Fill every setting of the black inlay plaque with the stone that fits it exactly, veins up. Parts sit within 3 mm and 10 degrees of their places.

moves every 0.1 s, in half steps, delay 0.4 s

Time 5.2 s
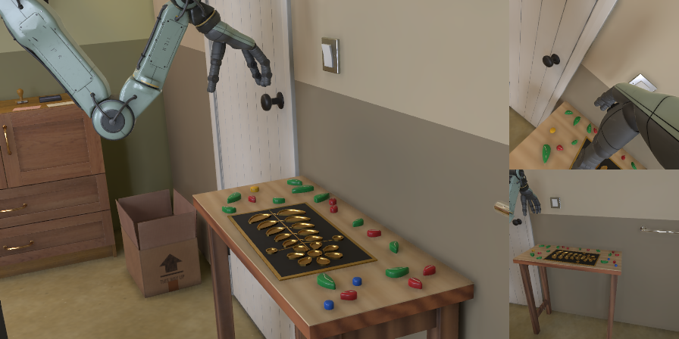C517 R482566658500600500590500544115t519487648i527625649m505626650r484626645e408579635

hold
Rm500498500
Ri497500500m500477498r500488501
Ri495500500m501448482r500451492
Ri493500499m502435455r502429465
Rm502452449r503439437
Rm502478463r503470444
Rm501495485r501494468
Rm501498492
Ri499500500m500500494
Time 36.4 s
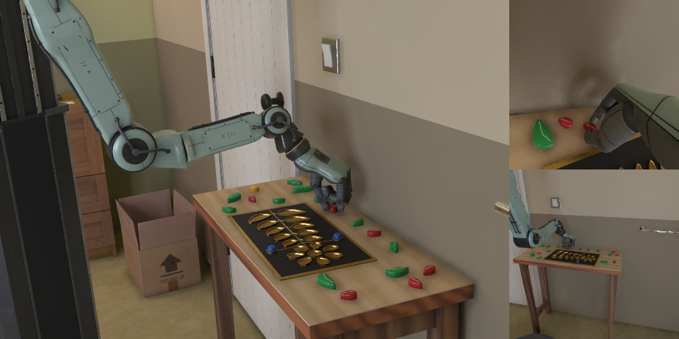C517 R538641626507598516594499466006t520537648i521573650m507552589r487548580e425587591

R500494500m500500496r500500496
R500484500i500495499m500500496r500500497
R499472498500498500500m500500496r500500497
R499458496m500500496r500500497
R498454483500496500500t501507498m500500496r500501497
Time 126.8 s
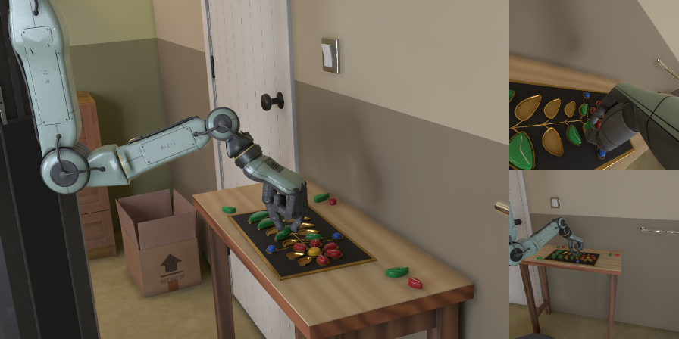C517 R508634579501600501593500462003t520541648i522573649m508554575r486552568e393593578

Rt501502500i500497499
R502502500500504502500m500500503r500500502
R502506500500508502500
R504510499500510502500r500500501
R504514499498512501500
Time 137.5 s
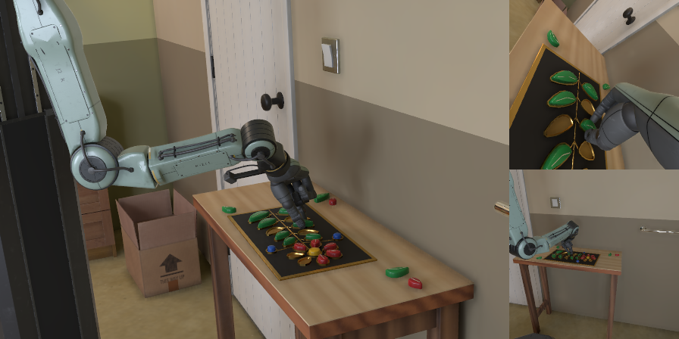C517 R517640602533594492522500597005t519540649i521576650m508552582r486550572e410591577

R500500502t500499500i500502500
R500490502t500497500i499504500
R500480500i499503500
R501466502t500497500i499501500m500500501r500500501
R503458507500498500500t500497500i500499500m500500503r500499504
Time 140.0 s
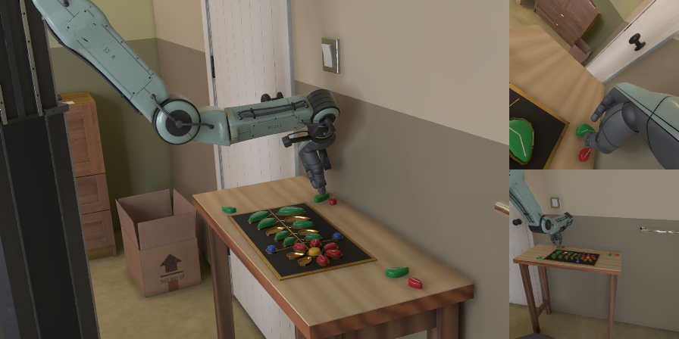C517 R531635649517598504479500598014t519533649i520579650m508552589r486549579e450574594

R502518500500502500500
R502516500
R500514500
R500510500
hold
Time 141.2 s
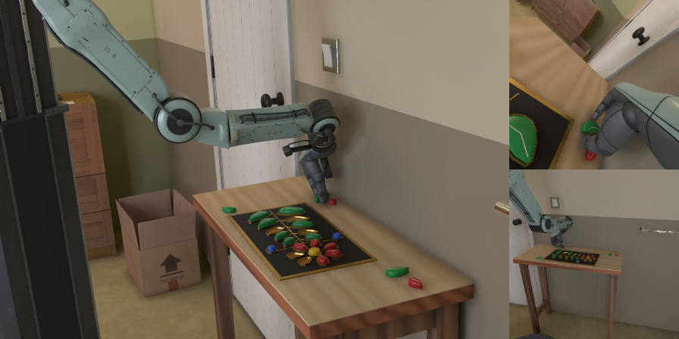C517 R532641649517598503480500598022t520527649i520585650m508553589r486549579e451573594

R500504498t500505500i500494500
Rt500501499i500498499
Rt500504498i501494498m500500499
Rt501508497i502490497m500500496r500500496
R500502498i501491498
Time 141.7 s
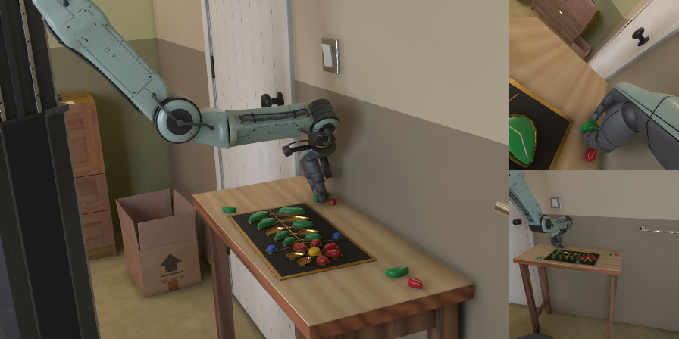C517 R531641649517598504480500598013t519534649i520580651m508553589r486549579e451573594

R499494498m500500496
R499480498t500506499m500500496r500500497
R499462498m500500496r500500497
R497452495500504500500m500500496r500500497
R490460479500516500500m500500496r500501497
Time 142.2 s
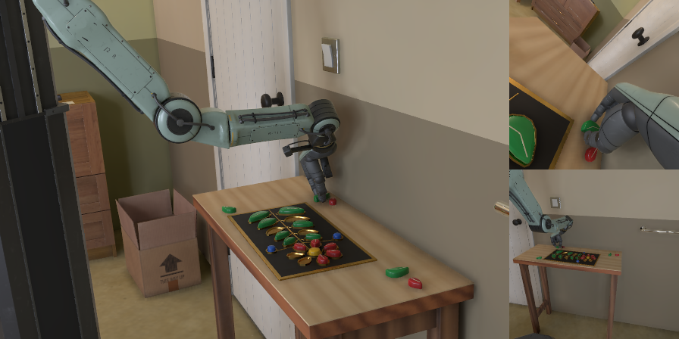C517 R532641649517598504480500598010t520536648i521579650m508553586r486549576e451573594

R480472462500528500500
R470488446500540500500t500507499m500500497r500501497
R466498435500548500500i500498500m500501497r500501497
R462506427500554502500t499496502i499505502m500500511r500498509
R475506451500536502500t499498502i499502502
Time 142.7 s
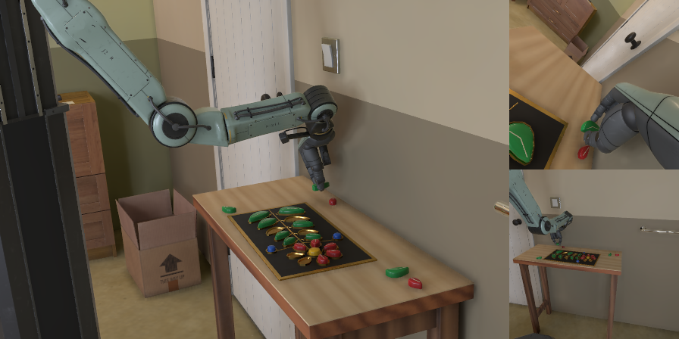C517 R531632646518598502486500599009t520536648i521577650m508553580r486549572e447576593

R492504484500512500500t500501501i500499501
Rt500505500i500495500
Rt500506500i501494500
Rt500505500i501495500
Rt500505500i501495500
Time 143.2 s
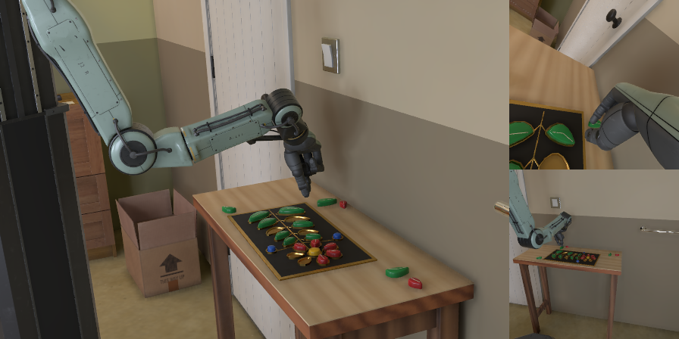C517 R522631630517599496525500597004t519540649i521575650m508552586r487548577e427587585

R500496498t500496500i500502500
R507488496t500491500i499507500
R517474490t500487500i498511500
R529458480t500488500i498511500
R539450474
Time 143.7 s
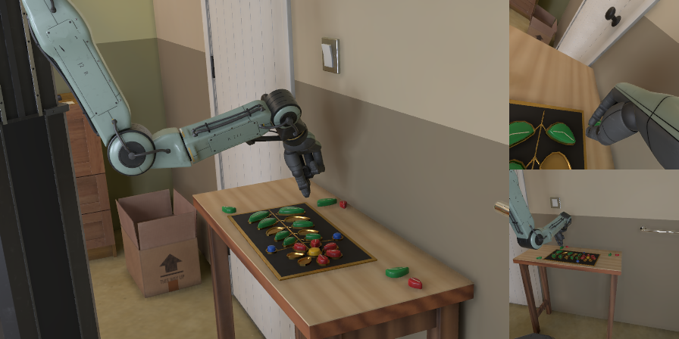C517 R522631630517598496526500597000t520547649i522567650m508553589r486548579e426587585

R541458473
R539474474i500502500
R529488482
R517496490
hold
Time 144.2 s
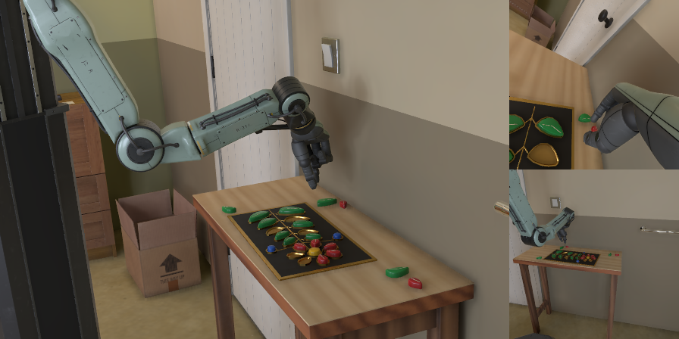C517 R528623626517598496526500597014t519533649i520579650m508553590r486548579e433584584

hold
hold
hold
R500508510499496498500t500499500i500501500
R499518520499492494500t500497500i499503500
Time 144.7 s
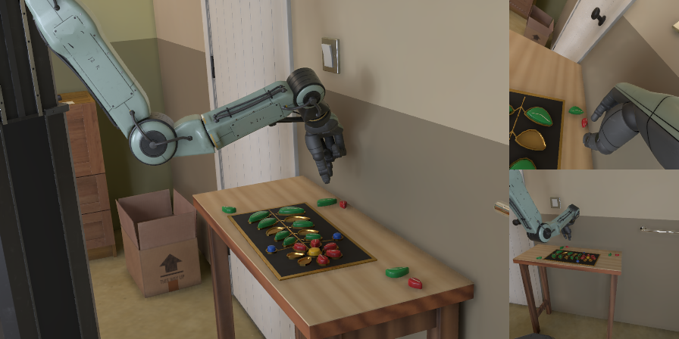C517 R535619622516599496526500597016t519532649i520581650m508553590r486548579e439581583

R495534538498484489500
R495548554497476485500
R496554561498474483500
R497552557500476484500
R496538542501480488500
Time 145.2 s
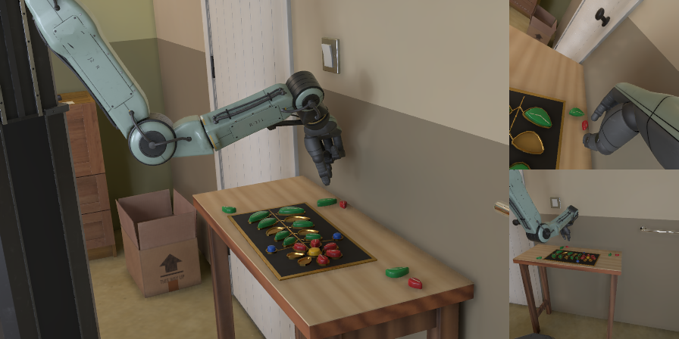C517 R535622625520598496521500598018t519530649i520582650m508553590r486548579e439582584

R496522526500488492500
R499510512
R499504504500498498500
R500498500
hold
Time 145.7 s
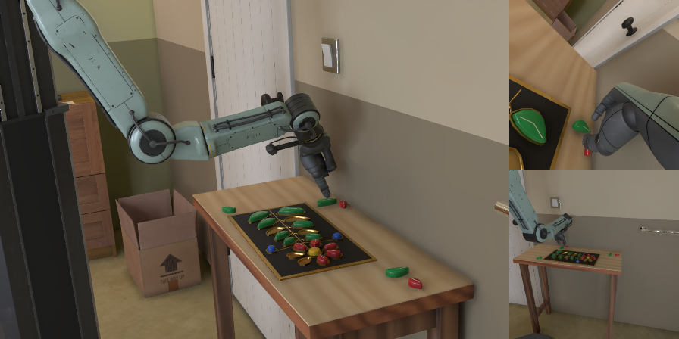C517 R534634640533594500500500600020t519529649i520583650m508553590r486548579e437582588

hold
hold
R500506500
R500512500
R500520498500502500500
R500524498
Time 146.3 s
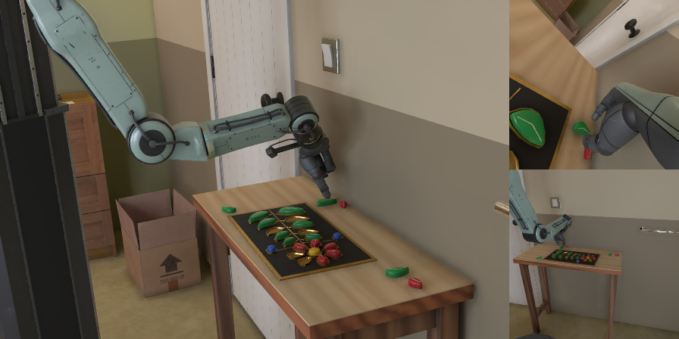C517 R534635641534594500499500600020t519529649i520583650m508553590r486548579e437582589

R500522500
R500514500
R500506500
hold
hold
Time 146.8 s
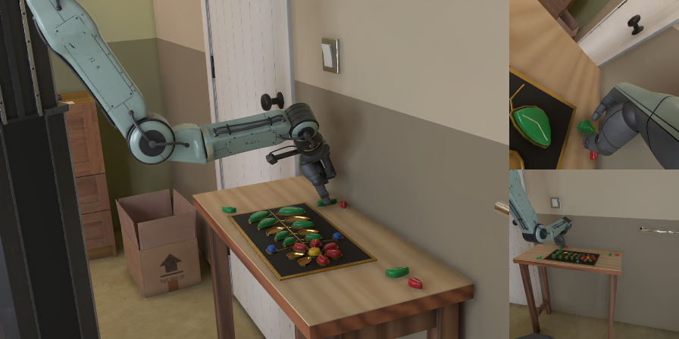C517 R534640640534594500499500600020t519529649i520583650m508553590r486548579e436582589

R500502500t500505500i500495500
Rt500507500i501494500
Ri501493500
Rt500506500i501493500
Rt500505500i501493500
Rt500505500i501492500
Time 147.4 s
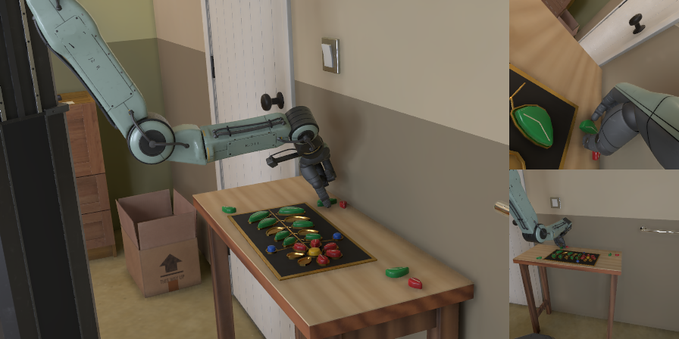C517 R534641640534594500500500600018t519531649i520582651m508553590r486548579e436582589

Rt500503499i501494498
Rt501506498i502491497m500500497r500501497
R500500498t501508497i502490496m500499496r500500496
R500488500t501510497i502490497
R498472500t501509498i501492498m500500496r500500497
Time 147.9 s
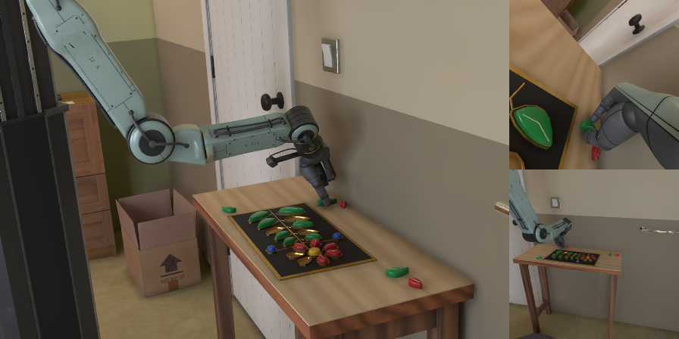C517 R534641641534594500499500600009t519537650i520577652m508553590r486548579e436582589

R497454497t500506499i500495499m500500496r500500497
R487454485500506500500m500500496r500501497
R475466465502516500500m500500497r500501498
R457486445502526500500t500507499i501493499
R443504427500532500500t500508498r500501499
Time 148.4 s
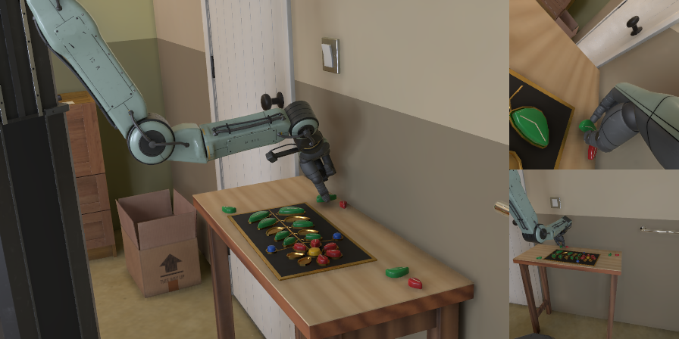C517 R534638640534594500499500600008t520536649i521575650m508552585r487548575e436583589

R439516420500534502500i501492498m500500499r500501499
R440520422500534502500t501509497i502491497m500501498r500501498
R453520438498528500500i502490497m500501497r500501497
R468516460498520500500
R484508480m500500497r500501498
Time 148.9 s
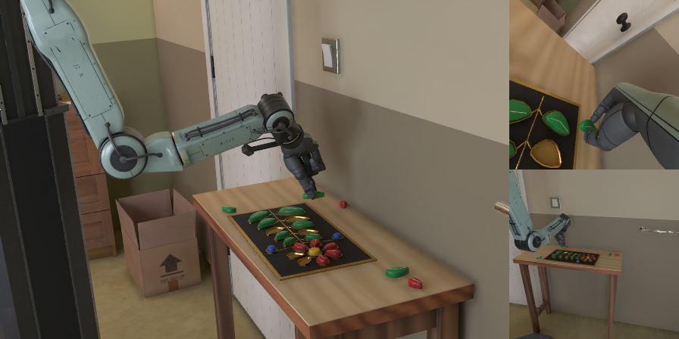C517 R523632626534594494520499598008t520537649i521576651m508553581r486550572e422588584

R496504493500504500500
R500502498t500507499i500493499m500500499
R500500500498500501500t500505499i500495499m500500502r500499501
Rm500500504r500499503
R500500500500500500500
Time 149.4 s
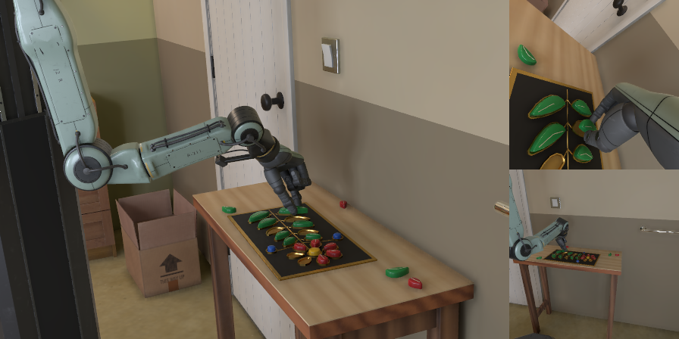C517 R514635614532594488538499593009t520537649i521575650m509554578r486551569e405592579

R500502500m500499503r500499503
R500506498500498500500
R502512499
R502518500500496498500
R502518500
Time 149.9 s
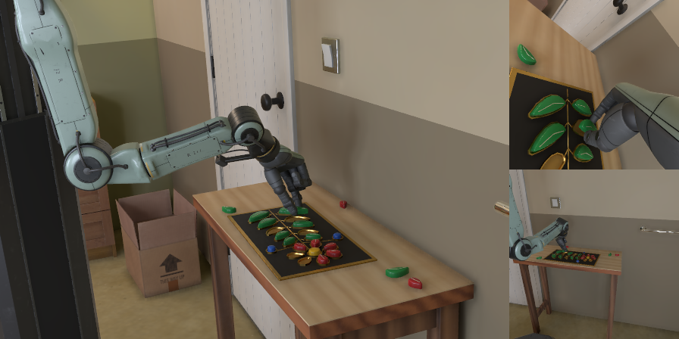C517 R514635614531594487539500592009t520536649i521576651m509553580r486551571e405592579

R500516500
R500508500
hold
hold
R500504500t500503499i500497499
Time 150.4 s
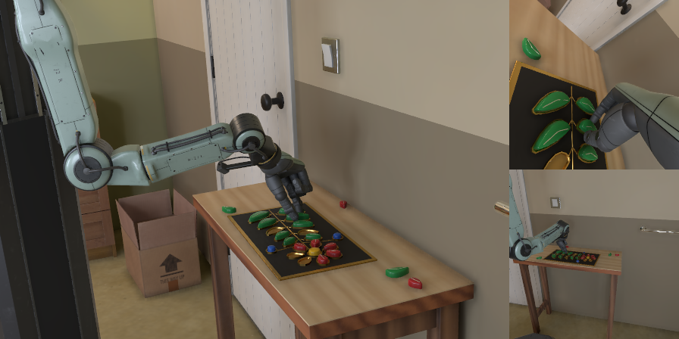C517 R515639614532594488537499593008t520536649i521576651m509552581r486550572e405592579

Rt501500500i500499500
R500504500t500499500i500501500
Rt500499500
Rt500499500i500501500
Rt500499500i500502500
Rt500495500i499506500
Ri499507500m500500503r500499504
R500492500t500497500i499507500m499500506r500499505
R500480500t500498500i499505499m499500506r500499506
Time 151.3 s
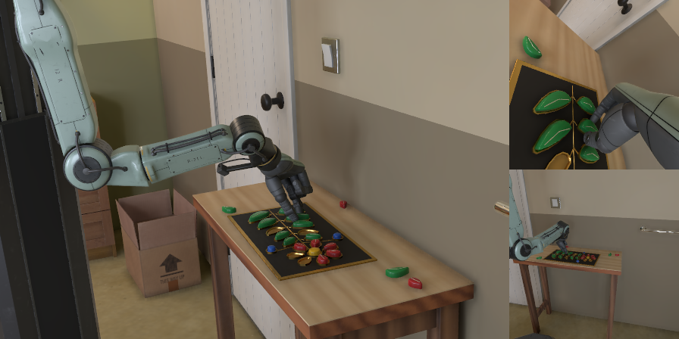C517 R515640614533594488536499593011t519534649i521577651m509552581r486550572e405592579

R500466500500500502500t500501500i500499500m500499504
R495458503501502504500i500497500m500500503
R484464508504506511500r500500501
R470476515508508520500
R455486524514514530500
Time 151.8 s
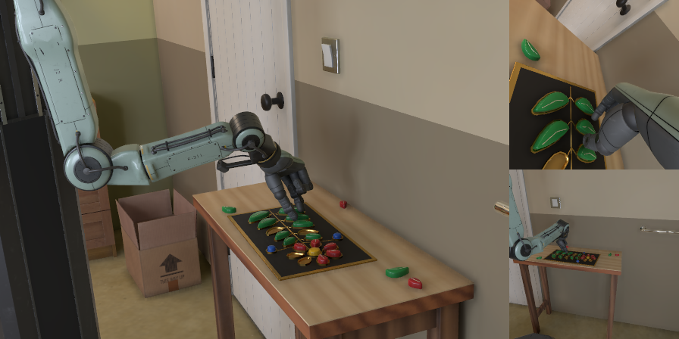C517 R514637614532594488537499593019t519530649i520584650m508552587r487548578e405592579

R443496532518518539500
R433502533522520544500
R428502535526522545500
R428508535528522546500
R428516535531522544500
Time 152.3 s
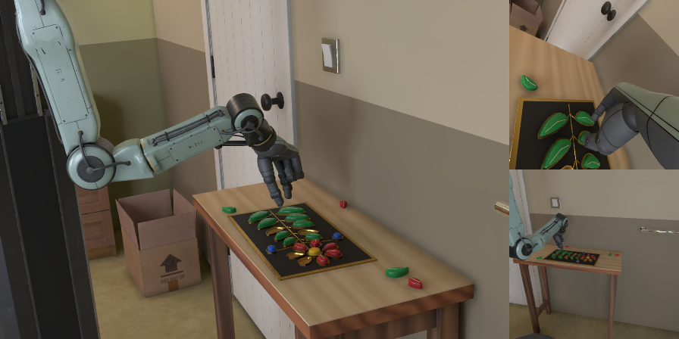C517 R505630619513599494545500589016t519531649i520581650m508552589r487548579e406592580

R435522530528520537500
R447522523524516530500
R463516516518510521500
R479510510510506511500
R491506504505504505500
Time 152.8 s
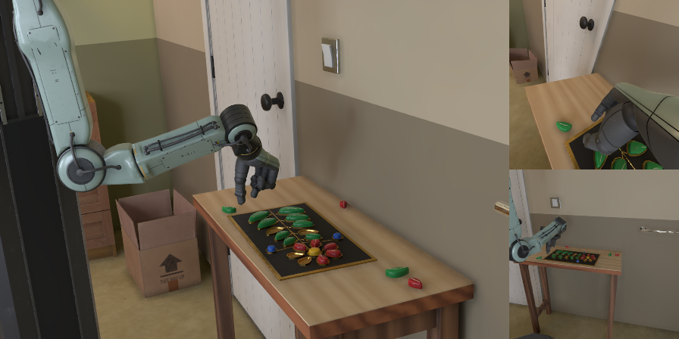C517 R484633629473594521562501578016t519531649i520581650m508552589r487548579e401592579

hold
hold
hold
R495506505500498498500t500501500i500499500
R489512510
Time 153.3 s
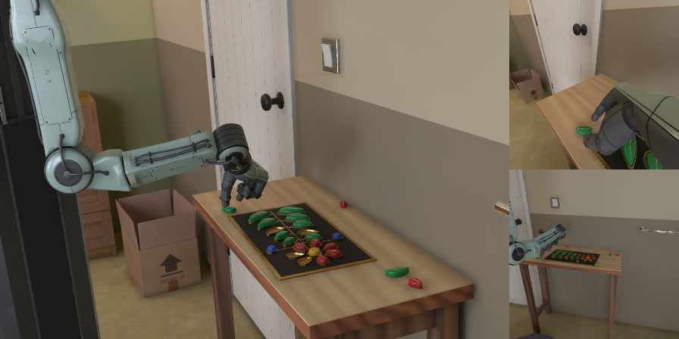C517 R476636633463586534568501573016t519531649i520581650m508552589r487548579e395593578

R485518513500498500500
R485524513500498500500
R490522508
R497514503
R500506500
hold
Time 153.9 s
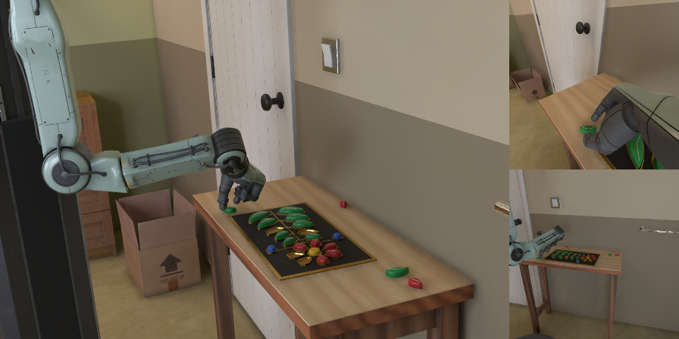C517 R474639635463587533567500574015t519532649i520581650m508552589r487548579e393593578

hold
Rt499502500i500497500
R500502500t500505500i501494500
Ri501494500
Rt500506500i501493500
Rt499506500i500494500
Ri501494500
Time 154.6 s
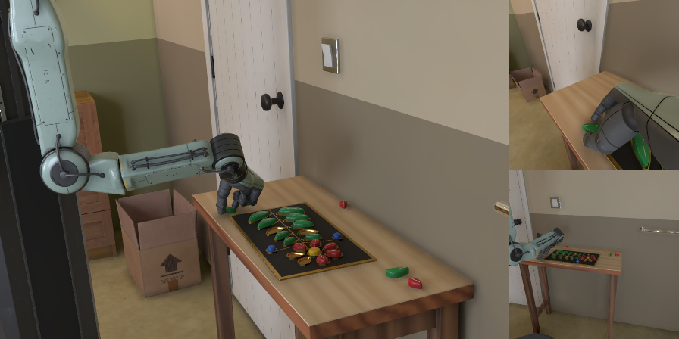C517 R473641636463587533567500574015t520532649i520580650m508552589r487548579e393593578

Rt499502499i500498499
Rt499506498i501495498r500500499
Rt499510497i501492497m500500496r500500496
hold
R500500500r500500496
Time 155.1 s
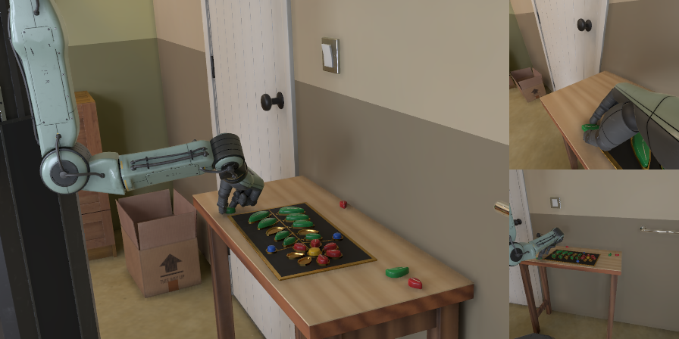C517 R473641636463587533567500574006t521537650i521572651m508552589r487548579e393593578

R500492500t500508498m500500496r500500497
R500480500t500507498i501494498m500500496r500500497
R502464500t501505499i501496499r500501497
R502454499500504500500m500500497
R512460493500514500500m500501499r500501499
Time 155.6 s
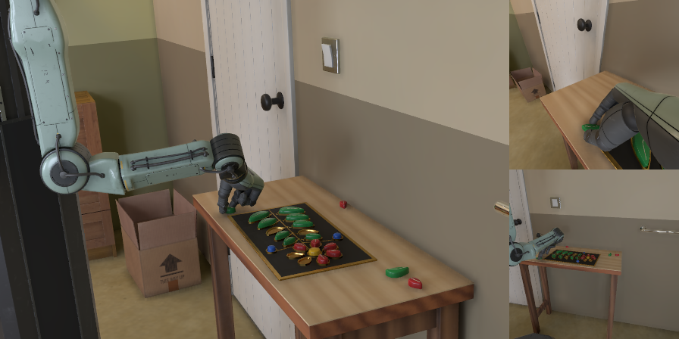C517 R473641636463587533567500574004t521538649i521571650m508552586r487548576e393593578

R519474488500524500500t499497501i499504501m500500508r500499508
R514486491500518500500t499501501i499500502
Rt499503500
Rt500505500i501496500
R500500500t500501500
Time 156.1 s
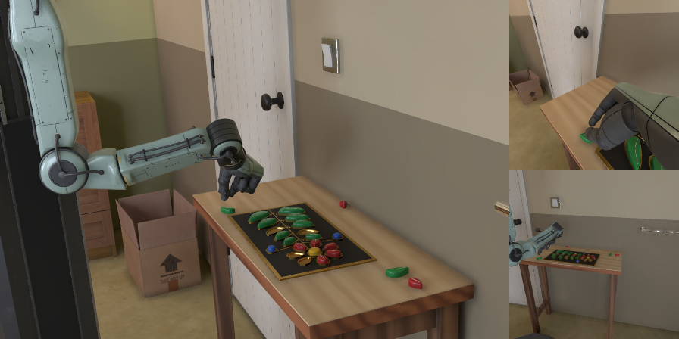C517 R474632635465587535571500571000t520543648i522566649m508553581r486549572e392593578

Rt500496500i500505499
R500500498500496500500t500492500i499510500
R499506496500492500500t500489500i498513500
R499512496500490500500t500490500i498511500
R499516494500488500500
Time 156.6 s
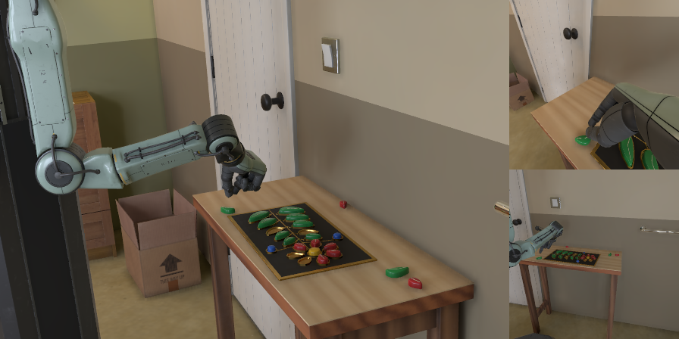C517 R476630634468587538576500565000t520546648i522565650m508552589r487548580e390593577

R499516494500486500500i499503500
R499514496500488500500
R499512498500492500500
R500506498
hold
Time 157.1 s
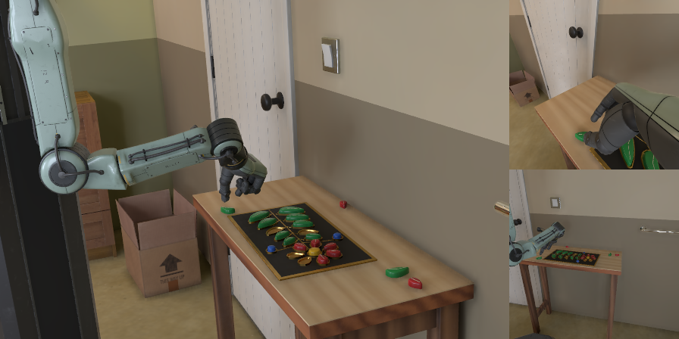C517 R476633633465587535571500570014t519533648i520580650m508552589r487548580e393593578

R500500500
hold
hold
R495504503
R488510507
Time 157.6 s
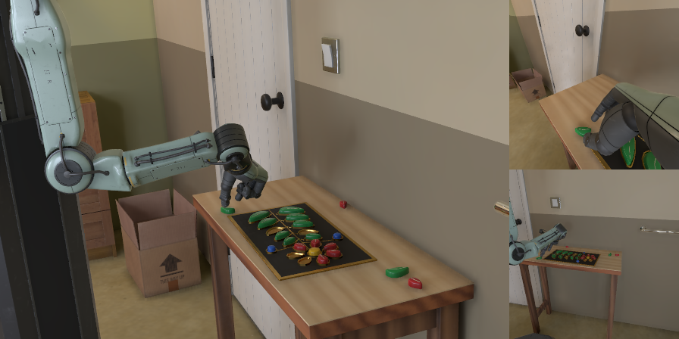C517 R476635632463587533566500575015t519532648i520580650m508552589r487548580e395593578

R485518513
R482524514
R487524511
R495518505
R500508500
hold
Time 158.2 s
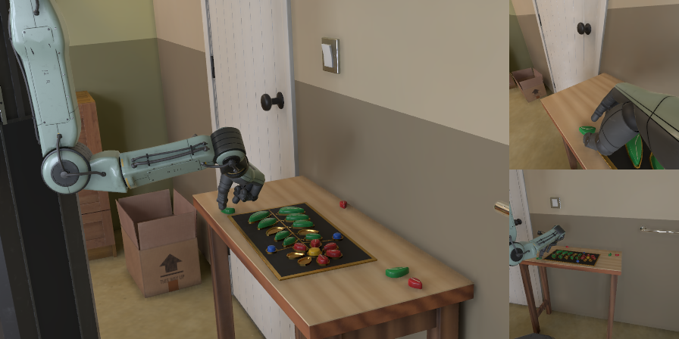C517 R473638635463587533566500575015t519532648i520580650m508552589r487548580e393593578

hold
Rt500501500
R500502500t500504500i501496500
Rt500505500
Ri500495500
Rt499504500i500496500
Rt499504500i500496500
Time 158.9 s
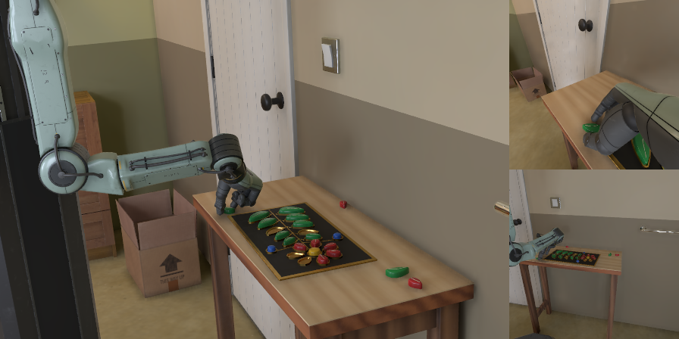C517 R472641635463587533566500575015t520532648i520580650m508552589r487548580e392593578

Rt499504500i501495500
Rt499505500i501495500
Rt499502500i500499500
Rt499506498i500496498m500500499r500500499
Rt500509497i501493497m500499496r500500496
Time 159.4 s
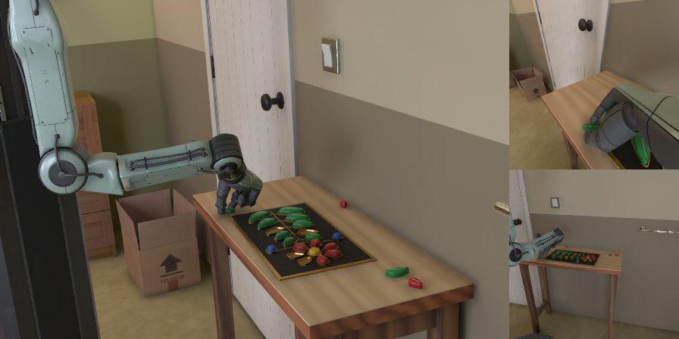C517 R472641635463587533566500575007t521537649i521574650m508552589r487548580e392593578

R500494502
R500484500m500500496r500500496
R500468500500502500500t500506499i501495499m500500496r500500497
R500454498t499504499i500497499m500500496r500500497
R510458494500510500500t500504499m500500496r500501497
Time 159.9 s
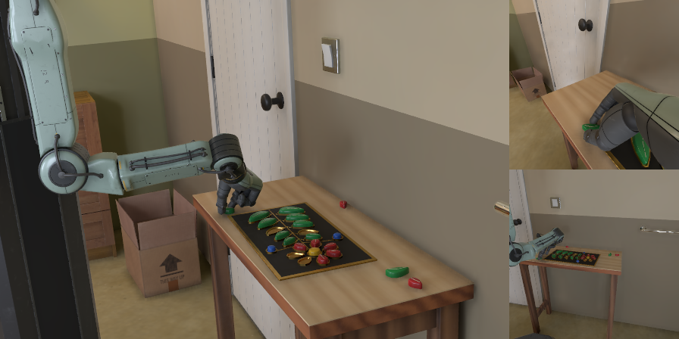C517 R472641635463587533566500575004t521538649i521572650m508552588r487548578e392593578

R519468488502522500500m500501498
R529482482501536502500m500501500r500501500
R538496476500550502500
R544500471500558500500
R546500470498562500500t501505499i501495499
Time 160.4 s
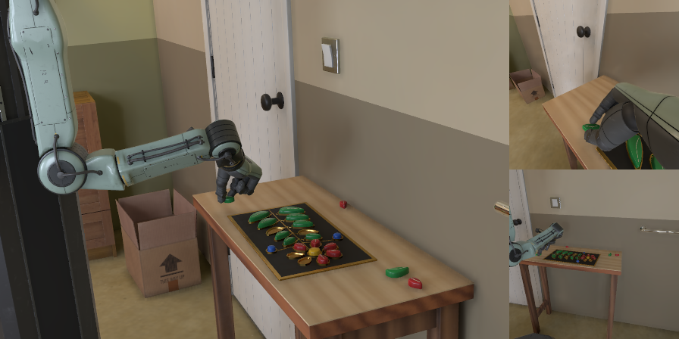C517 R473633635464587534569500572004t520539649i521572650m508552582r487549573e391593578

R546502470498564500500t501506499i501494499m500500499r500500499
R544502471499562498500t500506499i501494499m500500498r500501498
R539502472499558498500t499504499i500496499m500500497r500501497
R532500477499552498500t499497501i499504502m500499509r500499508
R518500486500532500500t499500501i499501502r500498509
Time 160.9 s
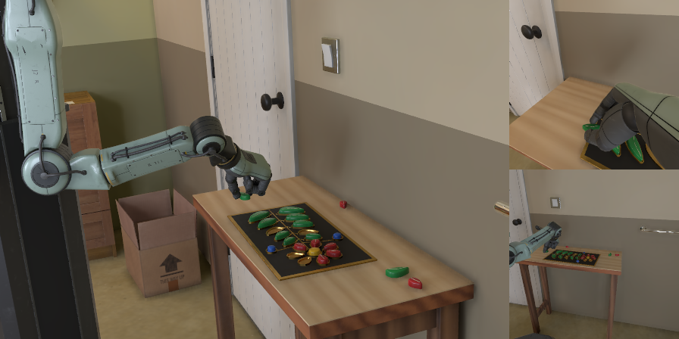C517 R485630629483586547595501532004t520539649i521572650m508553582r487550573e383592576

R505502497500510500500t500501501i500500501
R500502500t500504500i501495500
Rt500505500i501494500
R500500500t499500500i500498500
R500500502496498501500t500494500i499506499
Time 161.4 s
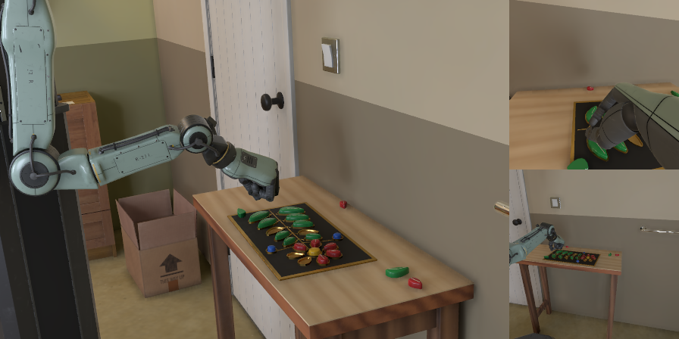C517 R495630622507586550599501485000t520543648i521569650m508552587r487549577e378591574

R497498503489496502500t500490500i499511499
R494496507479494503500t500488500i498514500
R489496510464490504500t500490500i499511500
R484496515450484505500
R481496518439480504500
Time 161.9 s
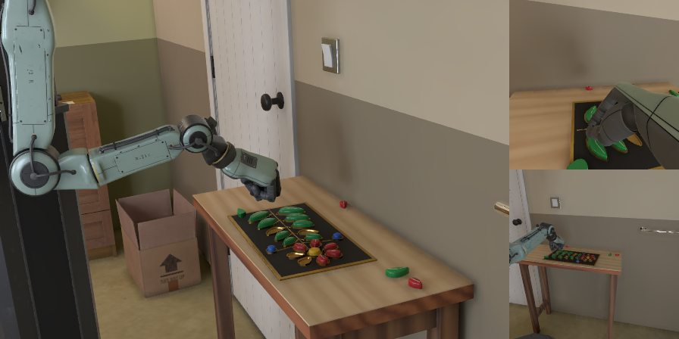C517 R495631622506587548599501485000t519546649i522565650m508552590r487548580e378591574

R479496520436480501500
R477500521434480499500
R475502521433480497500
R475504521433480495500
R475510519436480493500
